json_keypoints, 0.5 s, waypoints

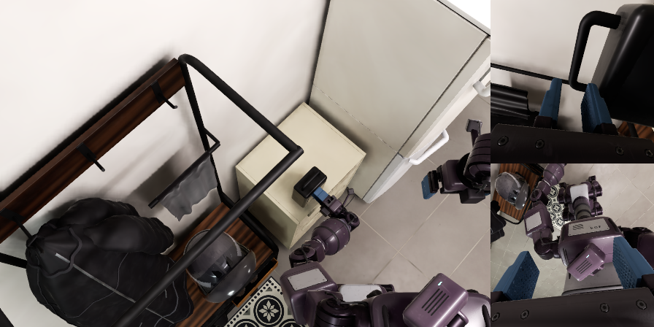R 314 44 1093, 0 0 -100, 0 -100 0, 94. L 574 202 201, 70 71 12, 9 9 -99, 28. Camera 44 439 1983, 35 3 -94, 0 -100 -3
{"right": {"points": [314.2, 44.1, 1213.3, 314.4, 101.3, 1093.4, 314.2, -12.7, 1093.2]}, "left": {"points": [490.1, 117.0, 185.9, 575.7, 204.0, 176.9, 571.6, 199.8, 224.3]}}

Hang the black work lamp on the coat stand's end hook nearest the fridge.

{"right": {"points": [314.6, 44.1, 1213.2, 314.8, 101.4, 1093.4, 314.6, -12.6, 1093.1]}, "left": {"points": [535.8, 149.5, 193.7, 621.4, 236.5, 183.7, 617.5, 232.5, 231.2]}}
